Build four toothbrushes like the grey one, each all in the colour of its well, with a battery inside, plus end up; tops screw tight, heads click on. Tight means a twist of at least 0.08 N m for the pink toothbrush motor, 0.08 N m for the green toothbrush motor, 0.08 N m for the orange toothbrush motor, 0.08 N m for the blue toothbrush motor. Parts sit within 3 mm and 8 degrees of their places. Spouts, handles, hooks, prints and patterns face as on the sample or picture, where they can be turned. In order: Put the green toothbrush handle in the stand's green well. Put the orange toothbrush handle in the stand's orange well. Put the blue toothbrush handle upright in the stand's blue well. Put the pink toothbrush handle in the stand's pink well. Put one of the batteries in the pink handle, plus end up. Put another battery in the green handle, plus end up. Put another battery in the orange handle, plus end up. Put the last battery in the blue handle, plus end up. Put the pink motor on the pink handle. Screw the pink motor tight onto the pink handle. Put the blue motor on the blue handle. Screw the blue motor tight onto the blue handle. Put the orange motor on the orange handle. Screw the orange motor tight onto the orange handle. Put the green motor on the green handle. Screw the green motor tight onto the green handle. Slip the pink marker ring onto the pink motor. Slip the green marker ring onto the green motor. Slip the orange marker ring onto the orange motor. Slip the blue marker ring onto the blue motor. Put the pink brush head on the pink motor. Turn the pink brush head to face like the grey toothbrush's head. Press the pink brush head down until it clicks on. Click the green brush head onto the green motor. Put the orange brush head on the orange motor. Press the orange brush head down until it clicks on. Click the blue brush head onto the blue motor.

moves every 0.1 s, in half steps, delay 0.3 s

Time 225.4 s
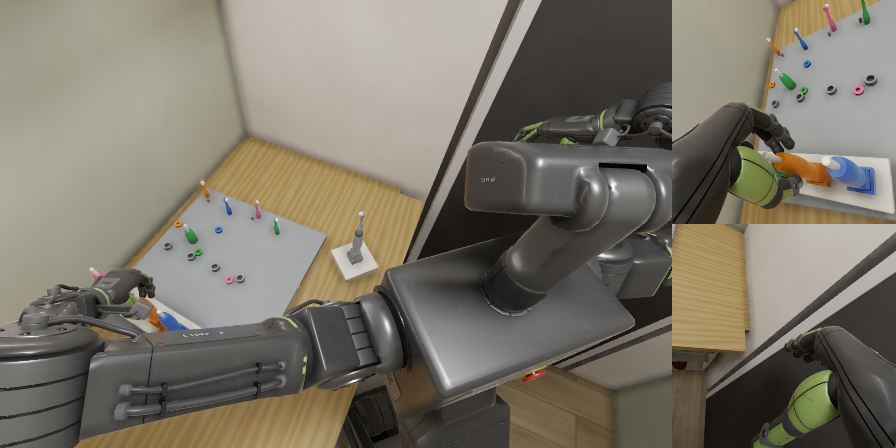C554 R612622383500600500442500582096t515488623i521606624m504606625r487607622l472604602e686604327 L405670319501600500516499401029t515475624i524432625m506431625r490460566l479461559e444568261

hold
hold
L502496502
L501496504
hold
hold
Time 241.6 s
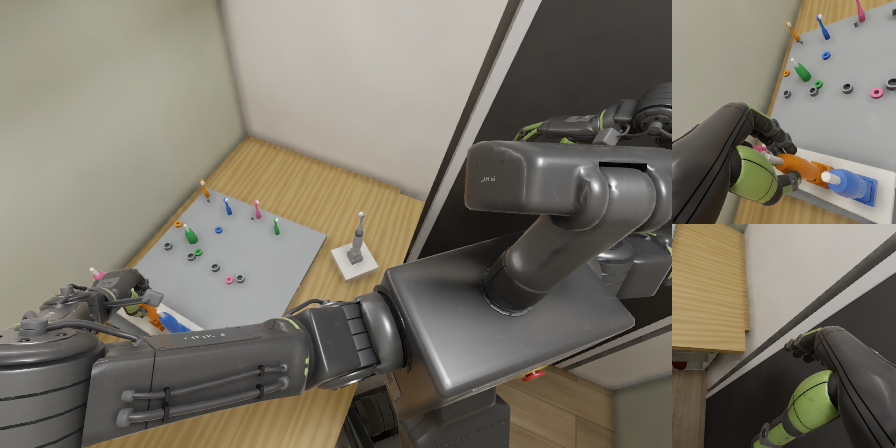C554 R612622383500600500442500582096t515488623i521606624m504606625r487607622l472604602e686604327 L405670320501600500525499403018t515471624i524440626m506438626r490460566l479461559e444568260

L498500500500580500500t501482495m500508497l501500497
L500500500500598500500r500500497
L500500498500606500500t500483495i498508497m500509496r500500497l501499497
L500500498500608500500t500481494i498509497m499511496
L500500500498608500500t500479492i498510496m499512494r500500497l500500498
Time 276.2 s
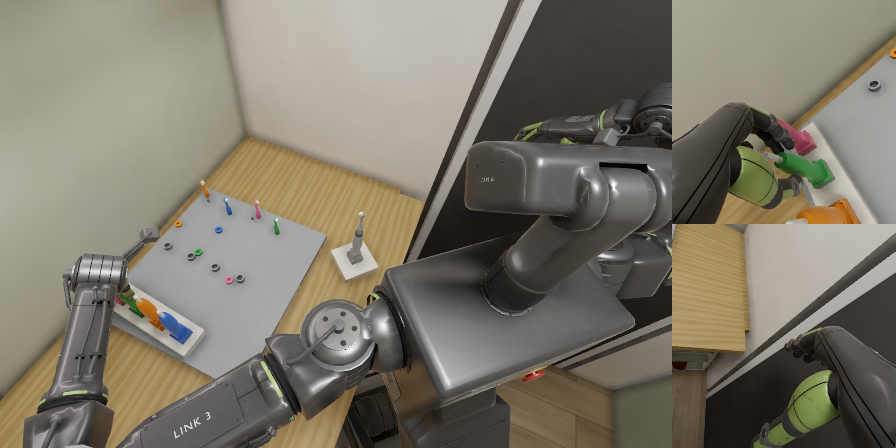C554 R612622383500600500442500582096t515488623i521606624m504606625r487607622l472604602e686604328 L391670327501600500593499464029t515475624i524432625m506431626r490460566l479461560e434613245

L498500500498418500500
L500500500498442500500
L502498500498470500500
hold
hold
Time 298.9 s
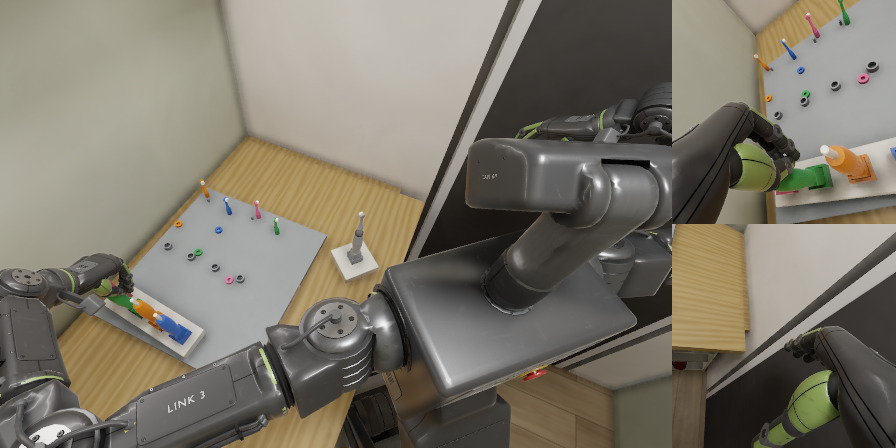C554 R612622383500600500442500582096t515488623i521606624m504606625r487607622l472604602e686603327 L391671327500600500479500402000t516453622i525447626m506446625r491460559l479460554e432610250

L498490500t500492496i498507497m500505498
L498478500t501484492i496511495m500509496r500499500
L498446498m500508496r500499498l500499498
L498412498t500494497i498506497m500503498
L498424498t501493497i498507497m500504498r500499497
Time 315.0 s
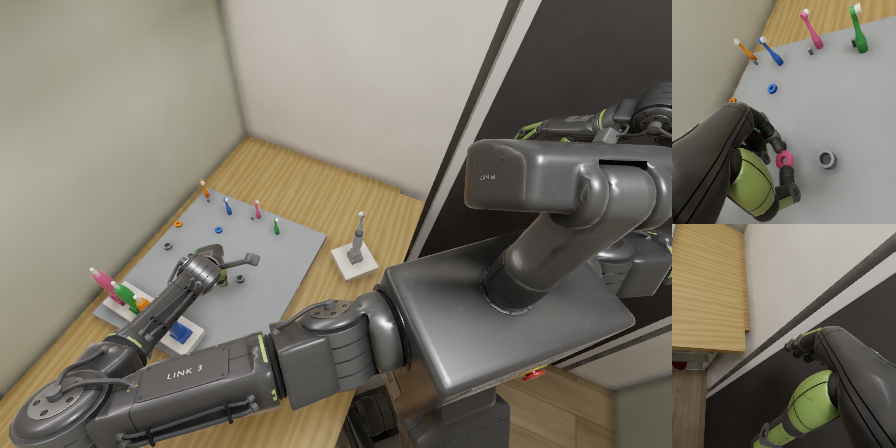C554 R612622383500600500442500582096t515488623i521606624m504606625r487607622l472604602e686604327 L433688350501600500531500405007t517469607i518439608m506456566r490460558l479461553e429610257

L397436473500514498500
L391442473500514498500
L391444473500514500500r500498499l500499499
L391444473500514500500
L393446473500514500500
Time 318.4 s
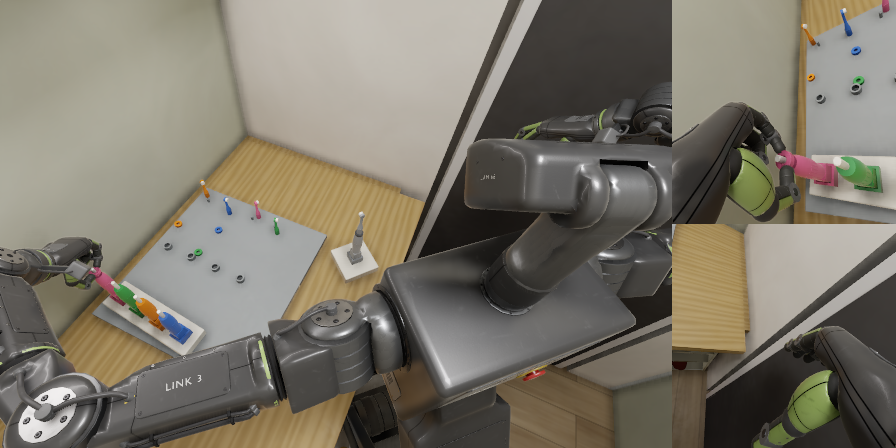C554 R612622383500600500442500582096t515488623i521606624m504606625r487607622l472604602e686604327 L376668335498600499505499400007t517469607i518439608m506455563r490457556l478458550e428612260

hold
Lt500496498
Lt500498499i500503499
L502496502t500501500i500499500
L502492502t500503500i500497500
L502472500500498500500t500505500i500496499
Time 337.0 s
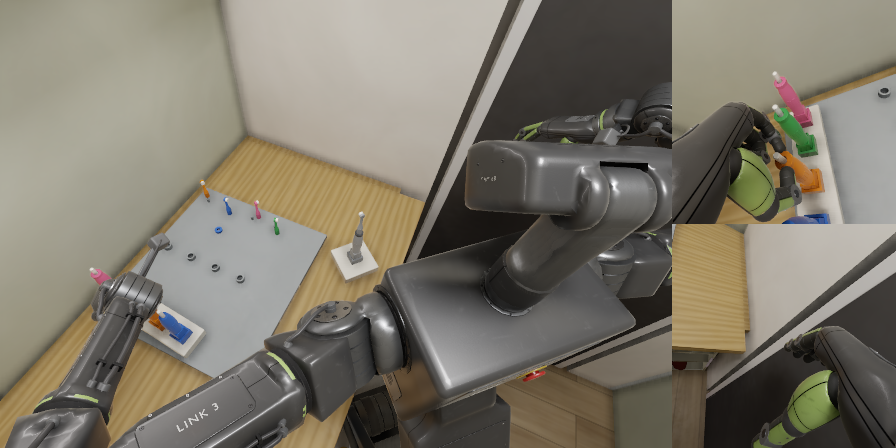C554 R612622383500600500442500582096t515488623i521606624m504606625r487607622l472604602e686604327 L404669320504598518598500479009t518471606i518439608m506455566r490458559l478459554e443590238

L505450517498496502500t500505500m500501505r500501505l501502503
L510464536496494501500t500502500i499494500m500500505r500500504l501501505
L514494563496492501500i499499500m500500504r500500503
L519524586494490501500m500500503r500500502l500500503
L522548601494490501500r500500502
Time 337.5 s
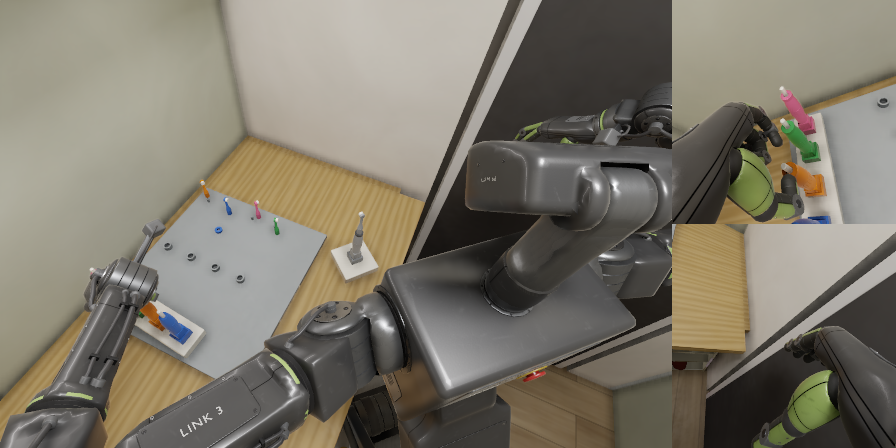C554 R613622383500600500442500582096t515488623i521606624m504606625r487607622l472604602e686604327 L405660323503599517598500481022t517479606i517428607m506456571r490459562l479461556e443589239

L524556603494488501500l500500502
L524560603492488501500r500501502l500500501
L526560603492488501500
L528560604494488501500e496620629
L528558604494488501500e512596629
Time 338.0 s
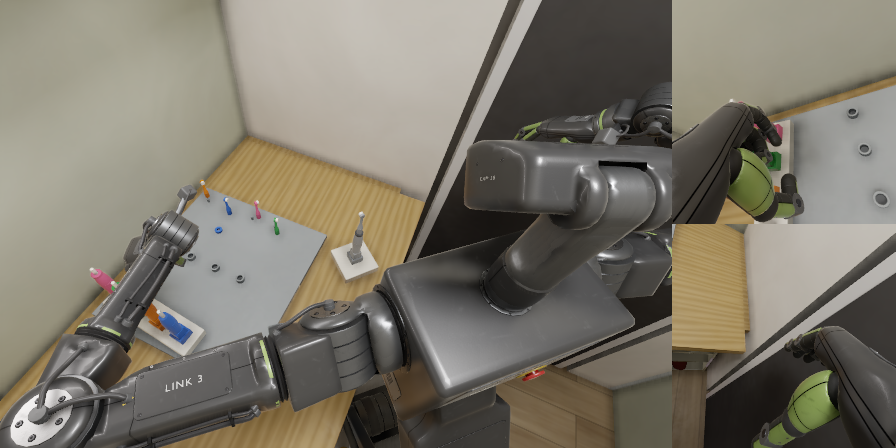C554 R612622383500600500442500582096t515488623i521606624m504606625r487607622l472604602e686604327 L410671348501599511600500491021t517478606i517428607m506456574r490459565l479461559e427616265

L528560602494488501500e524578627
L529562600492488501500
L527560595494488501500
L525558585494490501500
L517552561496492499500
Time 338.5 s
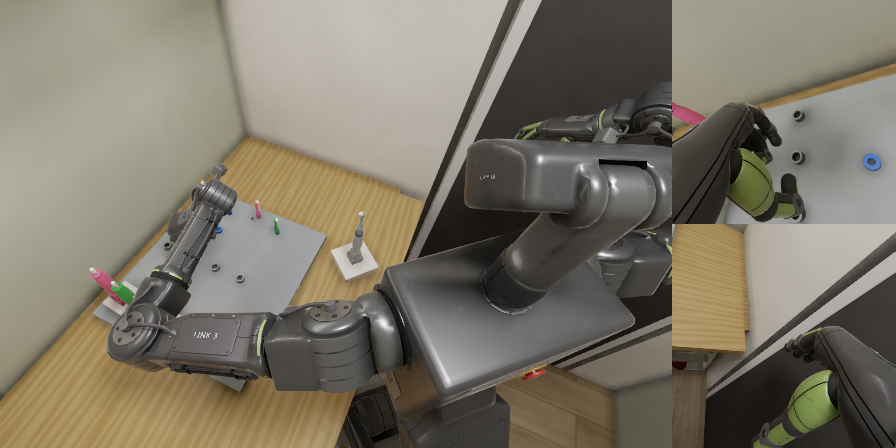C554 R612622384500600500442500582096t515488623i521606624m504606625r487607622l472604602e686604327 L417688376500600504600500503021t517478606i517428607m506456574r490460566l479461560e431642299

L510540538498496500500
L504524515
hold
hold
hold
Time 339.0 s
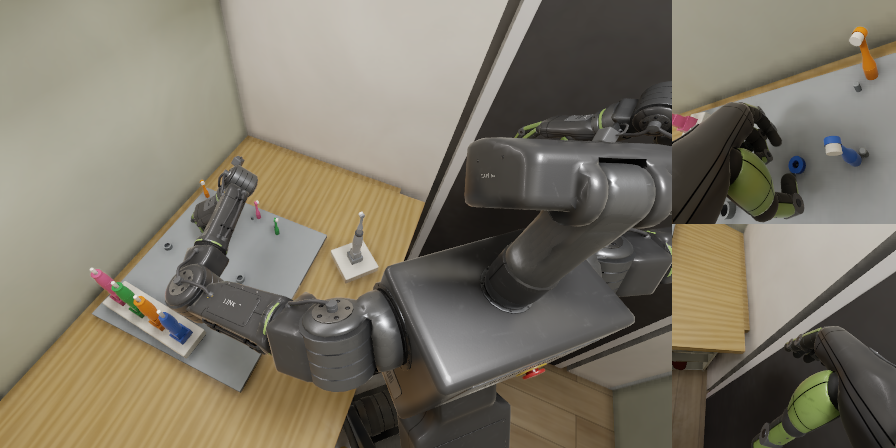C554 R612622384500600500442500582096t515488623i521606624m504606625r487607622l472604602e686604327 L422700391500600499600500509021t517478606i517428607m506456574r490460566l479461560e440649316

L500498500
hold
L500506498502498500500t501495500i501505500
L499518496504498501500
L499526496i500505500
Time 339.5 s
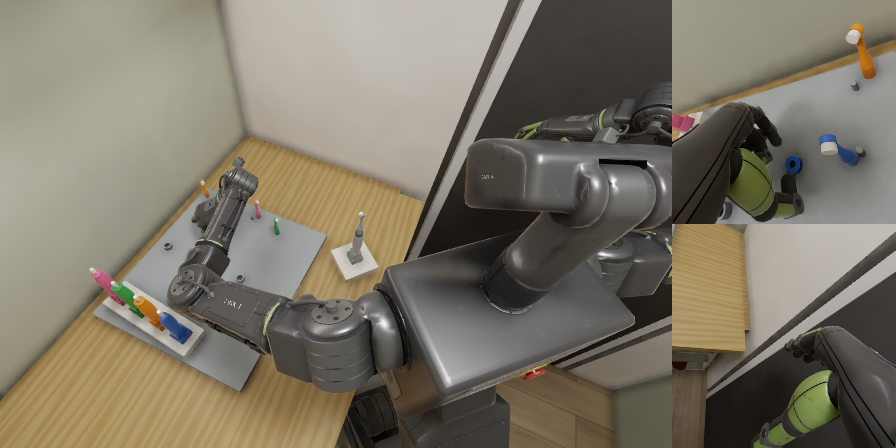C554 R612622384500600500442500582096t515488623i521606624m504606625r487607622l472604602e686604327 L422700391500600500600500509021t517478606i517428607m506456574r490460566l479461560e440649316

L499526496502500500500t500498500i500505500
L500518498502500500500i500505500
L500508498t500498500i501505500
Lt500497500i500505500
Lt500496500
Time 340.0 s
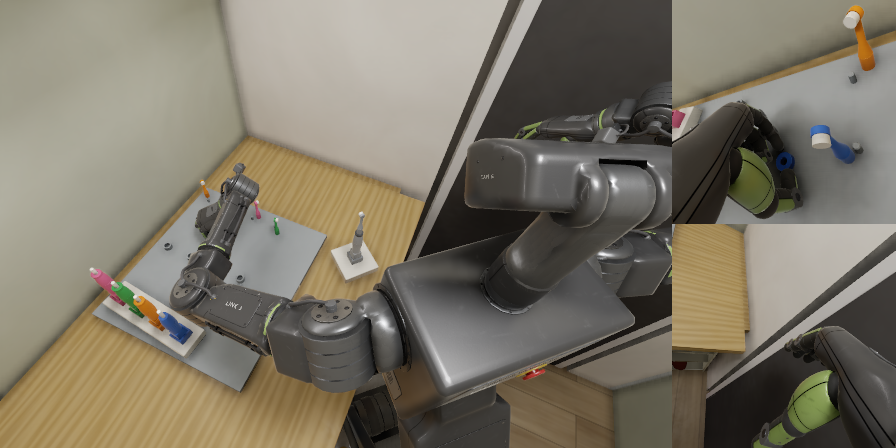C554 R612622384500600500442500582096t515488623i521606624m504606625r487607622l472604602e686604327 L421706391500600502599500510012t517473606i518436607m506456574r490460566l479461560e441652315

Lt500500499i500501500
Lt500498499i500502499m500500499r500500499l500500499
Lt501496498i501505498m500500497r500500497l501500497
Lt501495498i501505497
Lt500494498i501507497m500500497r500500497l501499497
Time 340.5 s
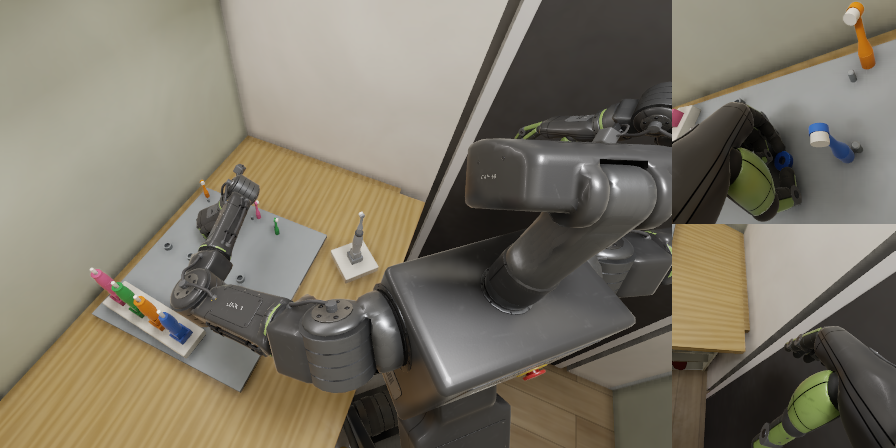C554 R612622384500600500442500582096t515488623i521606624m504606625r487607622l472604602e686604327 L421706391500600502599500510009t517472606i518438608m506456574r490460566l479461559e441652315

Lm500500497r500500497l501499497
Lm500500497
L500486498500502500500m500500497r500500497l500500498
L500458498500508500500e485478494
L499424496500518500500t499497498i501507497m500500497r500499497l500500498
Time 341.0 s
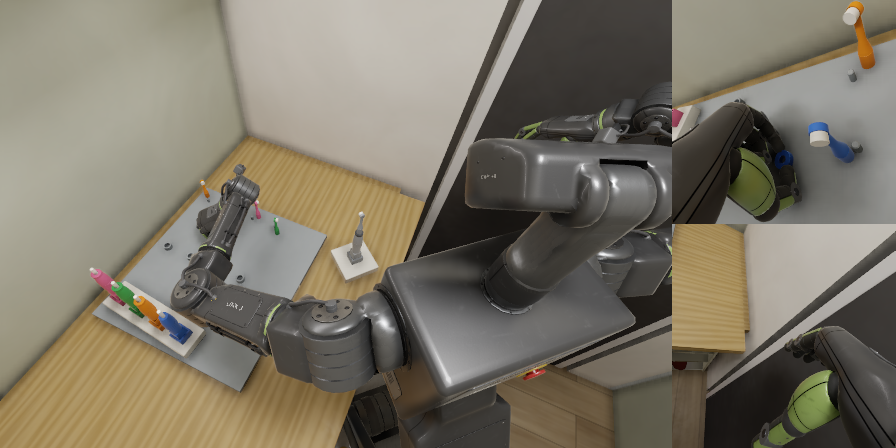C554 R612622384500600500442500582096t515488623i521606624m504606625r487607622l472604602e686604327 L421706391500600502599500510007t518469606i518438607m507456569r490460561l479460555e441652315

L497398491500530500500t499499499i501505498m500500497l500499498
L499384484500538500500m500499498l500499499
L498378475500542500500t499500499m500499500r499499500
L498386459500544500500t499499499m500500501r499499501l500500501
L497396441500544502500t499498499e463440417
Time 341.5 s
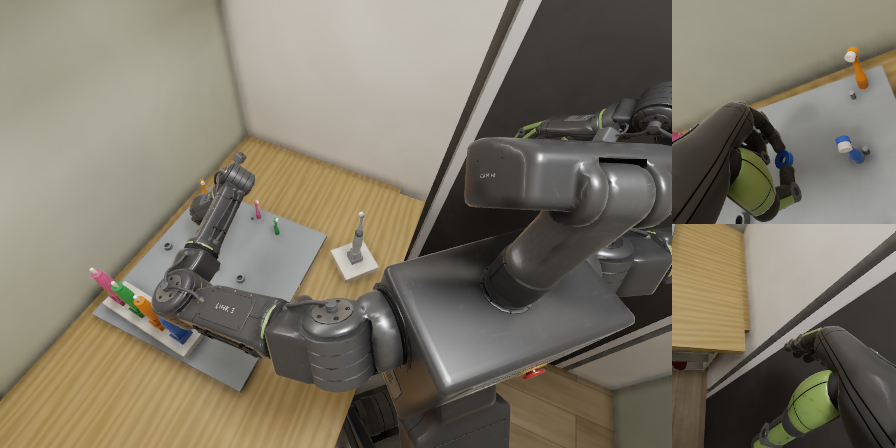C554 R612622384500600500442500582096t515488623i521606624m504606625r487607622l472604602e686604327 L421686389500600502599501489008t518469606i518438608m507456565r491459558l479459552e434643309

L495416418500542502500t499497499i501506497r500499500e467436391
L494442398500542500500m500499499r500499498l500499499e477428363
L494464384500542500500t499496498i501507496m500499498
L495474378500542500500l500499498
L495476378500544500500i502508496m500500498
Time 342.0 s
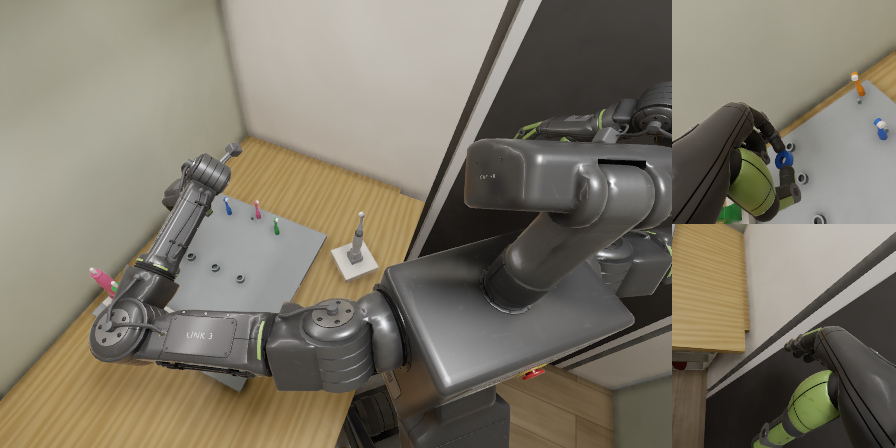C554 R612622384500600500442500582096t515488623i521606624m504606625r487607622l472604602e686604327 L420662371498600502587502451008t518470607i518438608m507456565r490458558l478459553e425627283

L495478378500544500500r500499499
L497480380500542498500e590388366
L496480384500540498500e597418390
L493486390500540498500e594448408
L490500395500538500500e581484424
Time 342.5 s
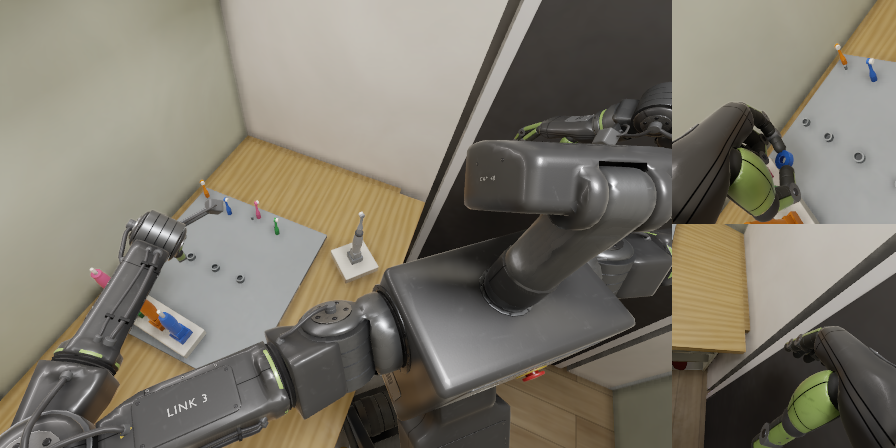C554 R612622383500600500442500582096t515488623i521606624m504606625r487607622l472604602e686604327 L419656338498600503561503421008t518469607i519438608m507455563r490457556l478458551e439596242

L490516411500534500500
L495534442500526500500t499498498i500506497
L498538473500516500500t499498499i500505498
L499524494498508500500t499500499m500500501r500501501l501500501
Lm500501503r500501502l501501502
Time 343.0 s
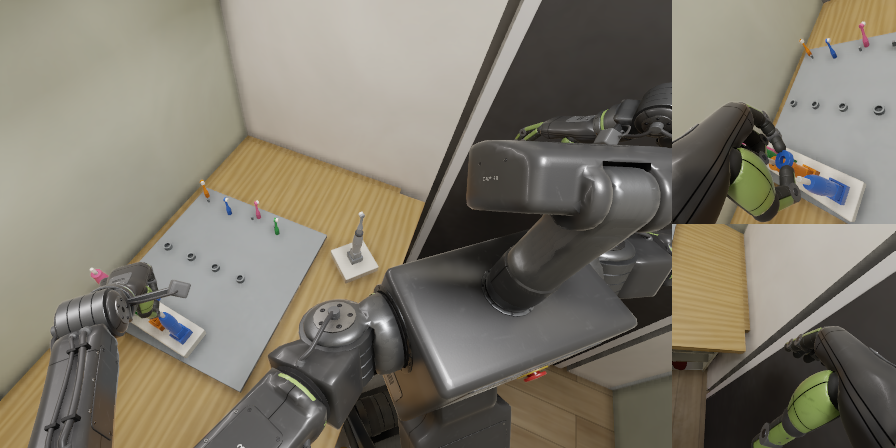C554 R613622383500600500442500582096t515488623i521606624m504606625r487607622l472604602e686604327 L418657313499600504534505406008t518469606i518438608m507455563r490457556l478458551e457592223

hold
Li501504498m500500503r500501502l500501502
L500500500502500502500
L500502502503500507500
L502506502503500509500
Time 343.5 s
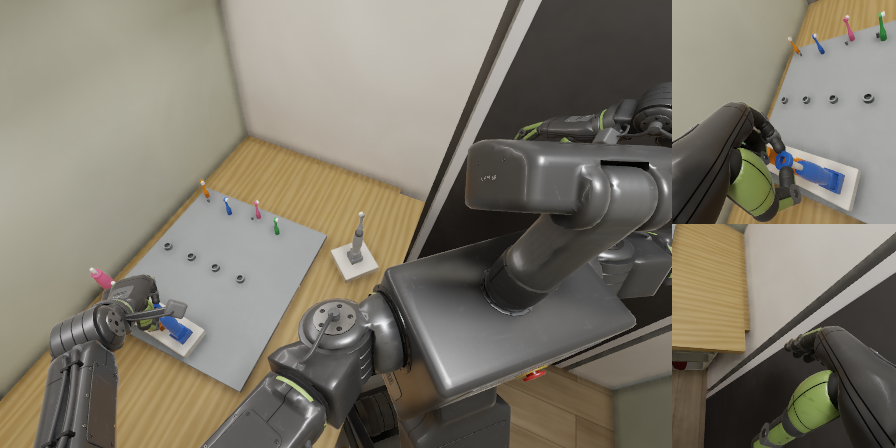C554 R612622383500600500442500582096t515488623i521606624m504606625r487607622l472604602e686604327 L417661312499600504530504405008t517470606i518439608m507456566r490458558l479459553e457594223

L502508502501500506500
L502510502
L500512502
L500512502
L500512502
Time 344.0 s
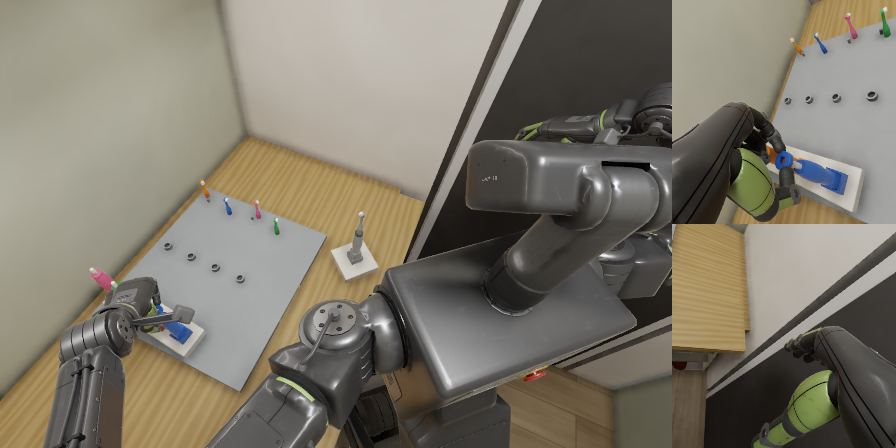C554 R612622383500600500442500582096t515488623i521606624m504606625r487607622l472604602e686604327 L418662312494600506530507405009t517470606i518439608m507455567r490458559l478460554e458593222

L500510502
L500510502
L500510502
L500510502
L500510502
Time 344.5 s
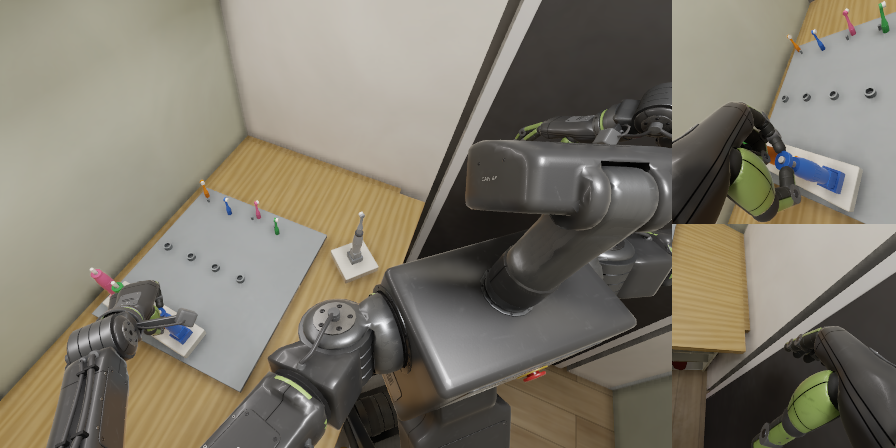C554 R612622383500600500442500582096t515488623i521606624m504606625r487607622l472604602e686604327 L418666312494600506530507405009t517470606i518439608m507455567r490458559l478460554e457593223

L500512502
L499508504
hold
L500500502
hold
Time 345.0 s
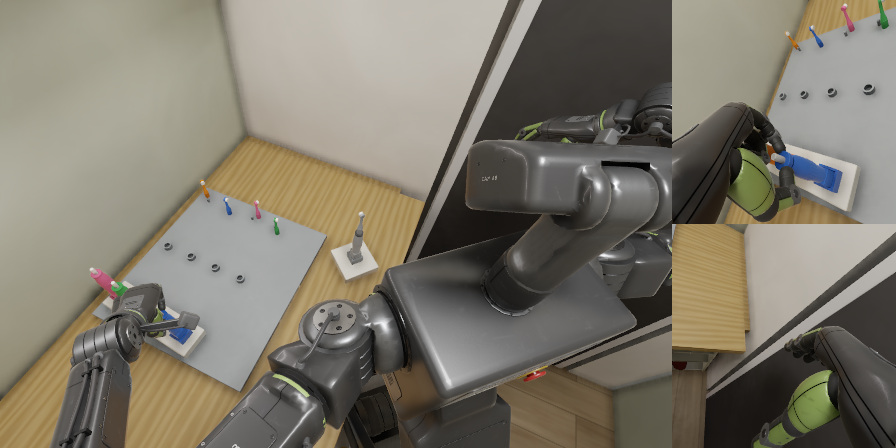C554 R612622383500600500442500582096t515488623i521606624m504606625r487607622l472604602e686604327 L418669312494600506530507405009t517470606i518439608m507455567r490458559l478460554e456594224

hold
L500498502t500499500i500502499
L500496502t499500500i500501500
Lt500502500i500498500
L500494502t500505501i500496500
L500474502500502500500t500505500i500496500
L501452506500506500500t500502500i500495500m500500501r500500501l500500501
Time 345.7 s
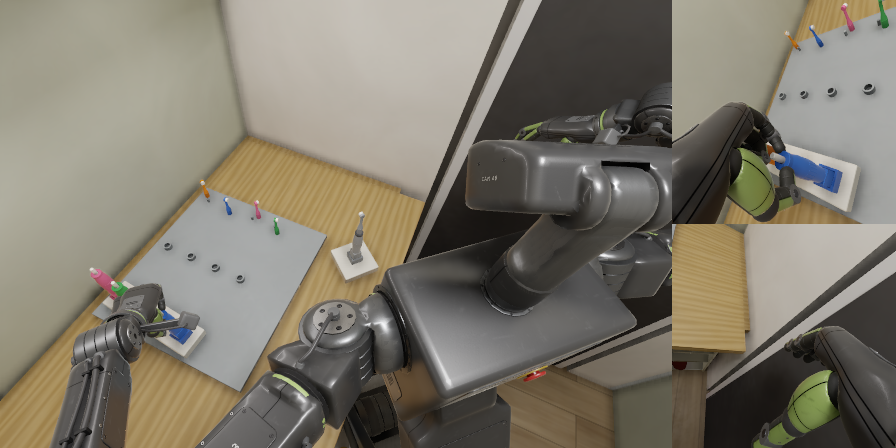C554 R612622383500600500442500582096t515488623i521606624m504606625r487607622l472604602e686604327 L417668312494600506530507405009t517471607i518438609m507455567r490458559l478460554e456594224

L508446524500512500500t500499499i499497499m500501504r500500502l501501502
L515456545498520498500m500501505l501502503
L524482577498528498500m500501505r500500502l501501503
L530506602498534498500m500500504r500500502l500501502
L535524613496538497500r500500502l500500502
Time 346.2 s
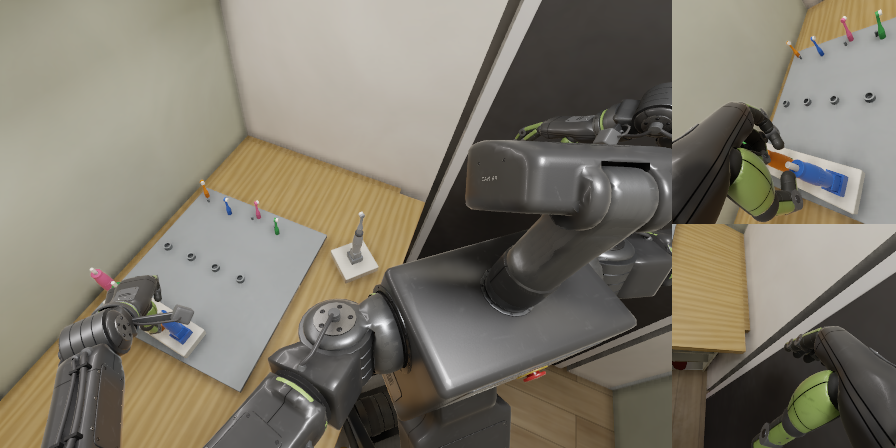C554 R613622383500600500442500582096t515488623i521606624m504606625r487607622l472604602e686604327 L419659315495600506524507403015t517474606i517432608m507456569r490459560l478460555e455595224

L539532613496538499500r500500502l500500502
L539534613498538500500r500500502
L539532613500538500500
L539532613498538500500r500501501l500500501
L539532612498538500500r500501501
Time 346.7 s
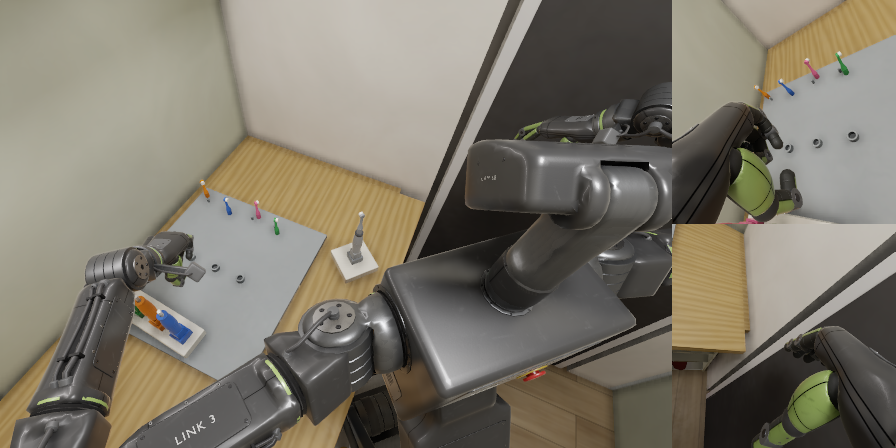C554 R612622383500600500442500582096t515488623i521606624m504606625r487607622l472604602e686604327 L428663342498600504491504400015t517474606i517432607m507456574r490459564l479461558e434605247

L541532614498538500500
L541532614498538500500r500500501
L541534614498538500500r500500501e501552636
L541532612498538500500e515542636
L538532605500538502500e528538632
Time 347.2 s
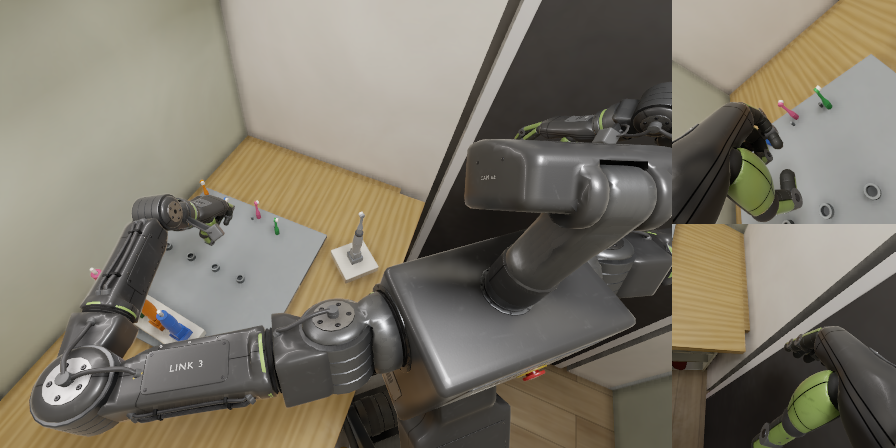C554 R612622383500600500442500582096t515488623i521606624m504606625r487607622l472604602e686604327 L438672373500600502456502410015t517474606i517432607m507456574r490460565l478461560e425623280

L535536597500534502500e539534626
L527536571500526500500e537526597
L517532543500518500500e529516561
L507518519
L501504504
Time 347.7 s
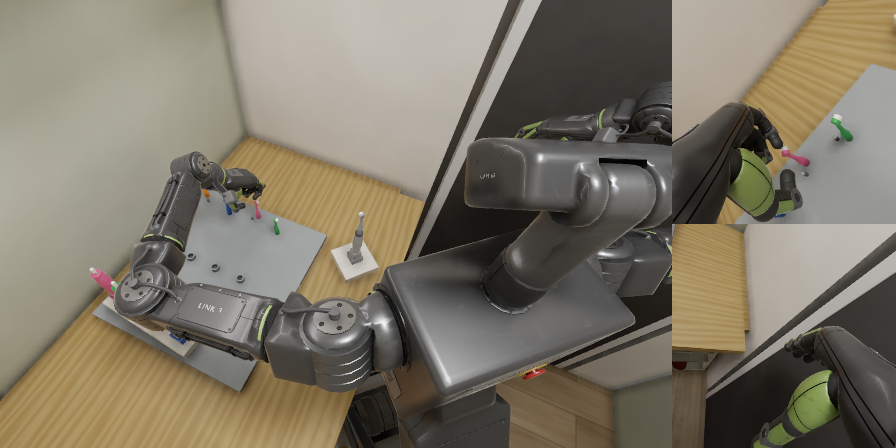C554 R612622384500600500442500582096t515488623i521606624m504606625r487607622l472604602e686604327 L449682401500600500429500430015t517474606i517432607m507456574r490460566l478461560e433633314

hold
hold
hold
hold
hold
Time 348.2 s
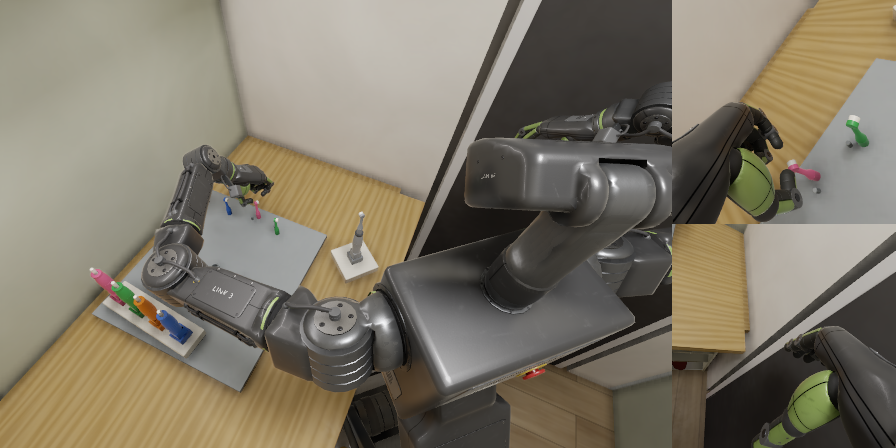C554 R612622384500600500442500582096t515488623i521606624m504606625r487607622l472604602e686604327 L450686405500600500425500434015t517474606i517432607m507456574r490460566l478461560e435634318

L499498496
hold
hold
hold
L500508498t501495500i501505500
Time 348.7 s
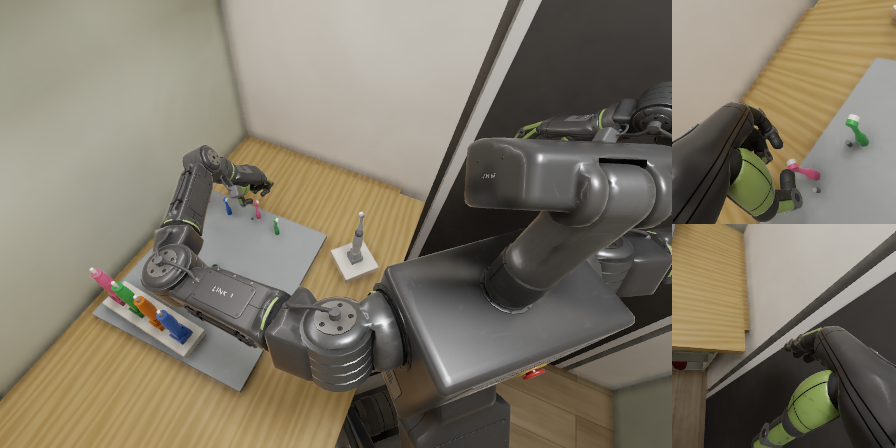C554 R612622384500600500442500582096t515488623i521606624m504606625r487607622l472604602e686604327 L450686405500600500425500434015t517474606i517432607m507456574r490460566l478461560e434634317

L500516498
L499520496
L499518496t500498500i500505500
L500510498i500505500
Lt499499500i500505500
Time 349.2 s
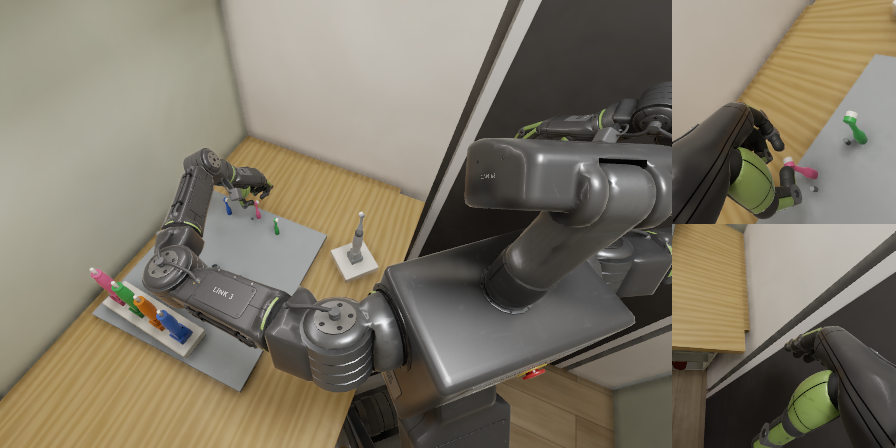C554 R612622384500600500442500582096t515488623i521606624m504606625r487607622l472604602e686604327 L450689405500600500425500434008t518469606i518437608m507456574r490460566l478461560e435635317

Lt500497500i501505500
Lt500496500i501505500
Lt500496500i500505500
Lt500497498i500504498m500500499r500500499l501500499
Lt501492495i501508494m500500497r500500497l501500497
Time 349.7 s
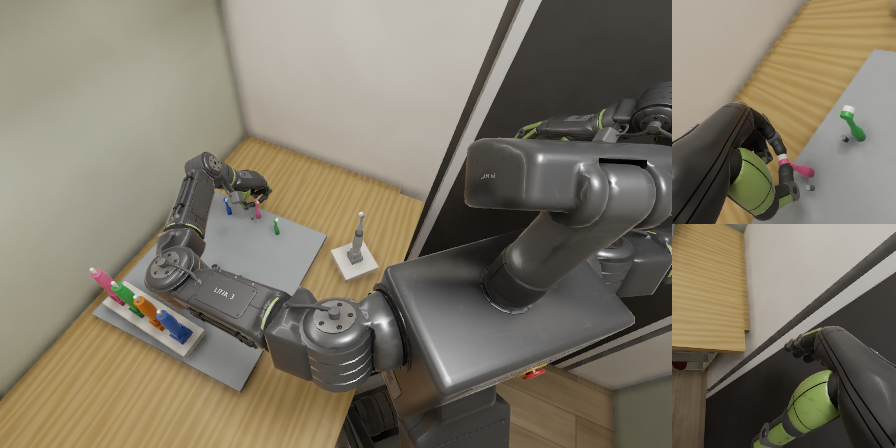C554 R612622384500600500442500582096t515488623i521606624m504606625r487607622l472604602e686604327 L450690405500600500425500434002t517467607i519443608m507456574r490460566l478461560e435636317

Lt502488492i503512491
Lt502488493m500500497r500500497
Lt501486493i503513492m500500497r500500497l501499497
Lm500500497
Lm500500497r500500497
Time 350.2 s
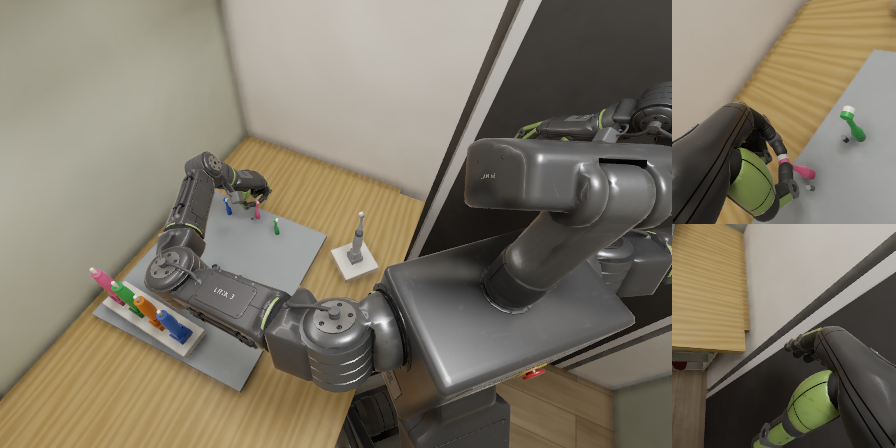C554 R612622384500600500442500582096t515488623i521606624m504606625r487607622l472604602e686604327 L450690405500600500425500434001t518466606i518444608m507456571r490460563l479461557e435636317

Lm500500497r500500497l500500498
L501496496
Lm500500497r500499497l500500498
hold
L500498498
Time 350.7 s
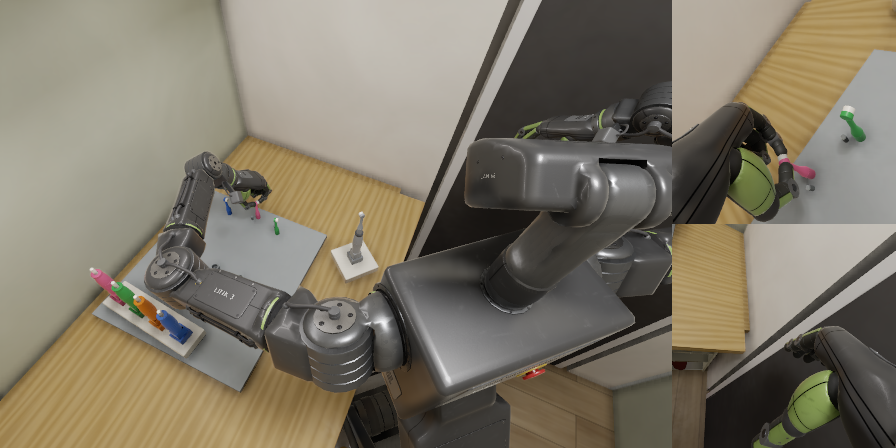C554 R612622384500600500442500582096t515488623i521606624m504606625r487607622l472604602e686604327 L450690405500600500425500434001t518466606i518444608m507456566r491460559l479460553e435636317

Lm500499498r499499499l500499499
L500482498500496500500
L498454498500488500500
L488426488502474500500r500499499l500499499
L472408471500458500500
L451408452500448500500
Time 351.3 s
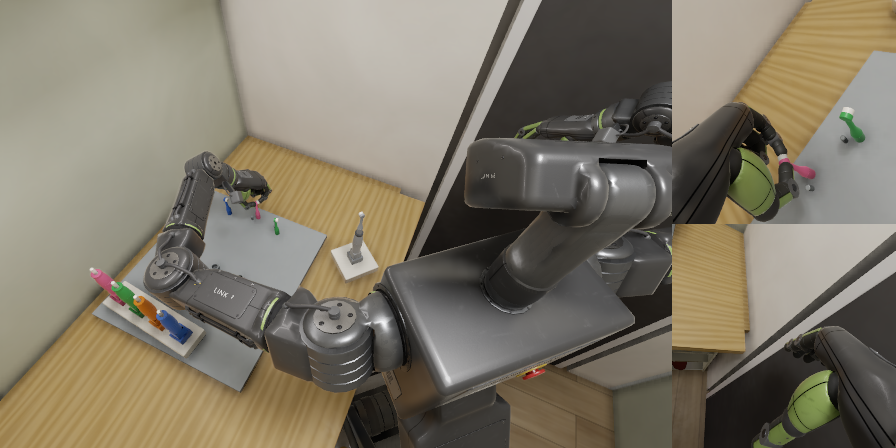C554 R612622384500600500442500582096t515488623i521606624m504606625r487607622l472604602e686604327 L450688405500600500427500432002t518466606i518444608m507455563r490458557l479459551e434634316

L432424432500442498500
L418442420500442498500e474458397
L414454417500442500500
L412460417500440500500
L412462415500440500500
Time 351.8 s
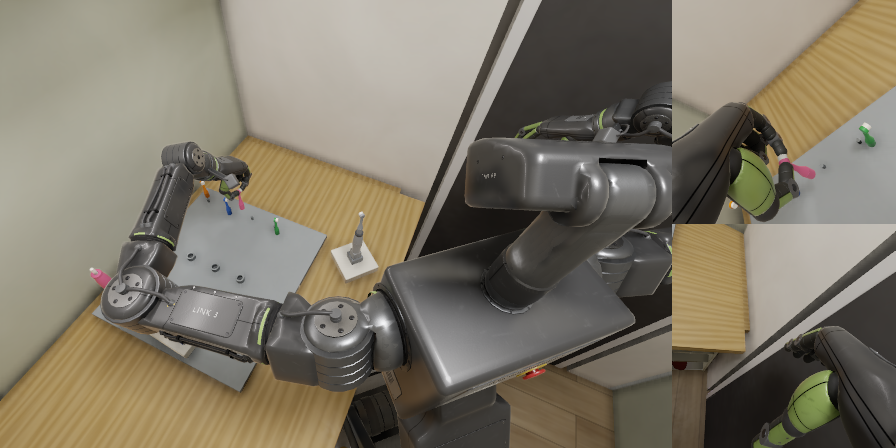C554 R612622384500600500442500582096t515488623i521606624m504606625r487607622l472604602e686604327 L438667393501600500462501407002t518466606i518444608m507455563r490458556l478459551e426623294

L412462415500442500500
L412462415500442500500
L412462415500442500500
L412462417500442500500
L412462417500442500500
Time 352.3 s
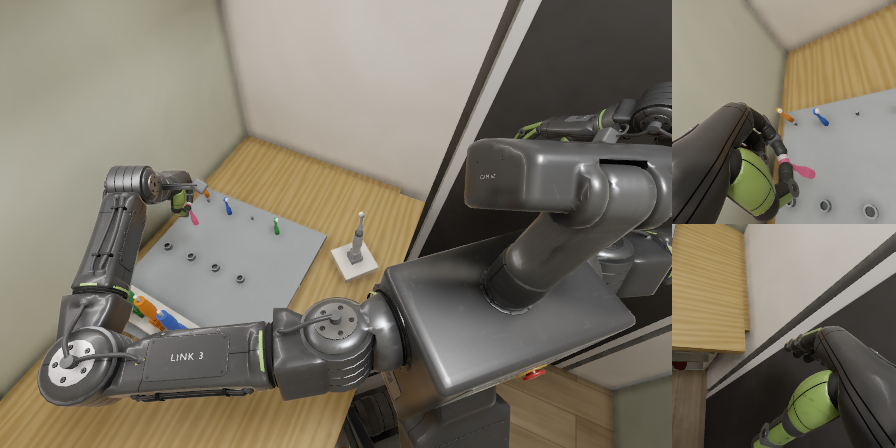C554 R612622383500600500442500582096t515488623i521606624m504606625r487607622l472604602e686604327 L413656371500600501516501401002t518466606i518444608m507455563r490458556l478459551e426616270

L412462415500442500500
L414464417500442502500
L416470420498444502500
L429482434498456500500
L451502454500468500500e502504490
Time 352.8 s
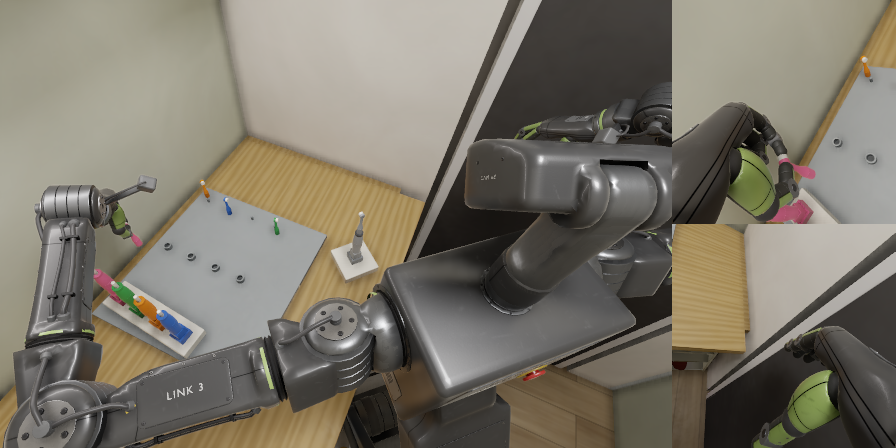C554 R612622383500600500442500582096t515488623i521606624m504606625r487607622l472604602e686604327 L389646348500600502565502424002t518466606i518444608m507455563r490458556l478459551e429611256

L474510476500482502500
L491506493
hold
hold
L502498500
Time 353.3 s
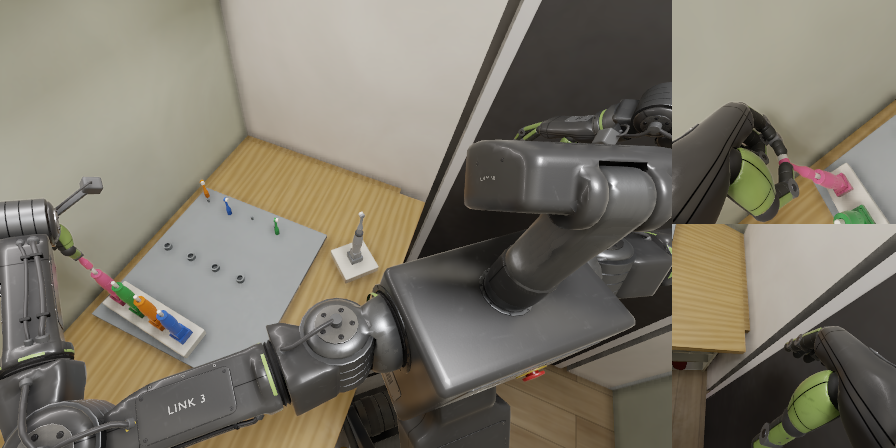C554 R612622383500600500442500582096t515488623i521606624m504606625r487607622l472604602e686604327 L375645335499600502586502448002t518466606i518444608m507455563r490458556l478459551e430611254

L502500502
L501504504
L503508505498500502500
L503510505
L503510505
L502510502
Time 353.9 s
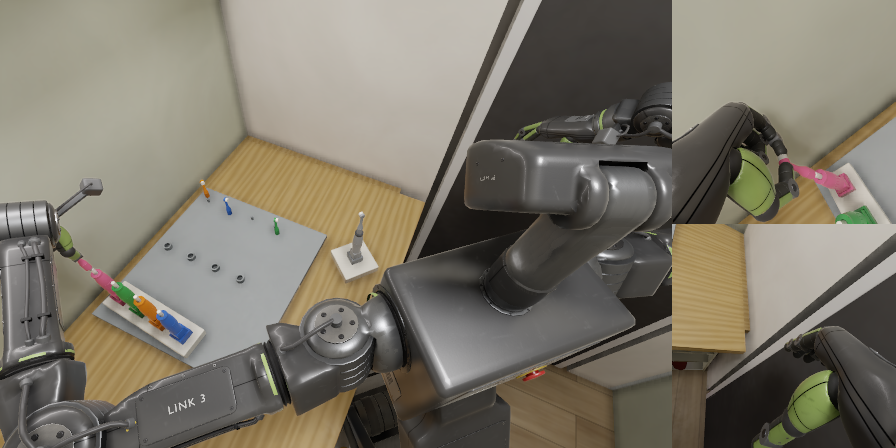C554 R612622383500600500442500582096t515488623i521606624m504606625r487607622l472604602e686604327 L375646335499600502585502448002t518466606i518444608m507455563r490458556l478459551e430611254

L500510500
L500510500
L500512500t500487494i503514491r500499500
L500516500
L500518500
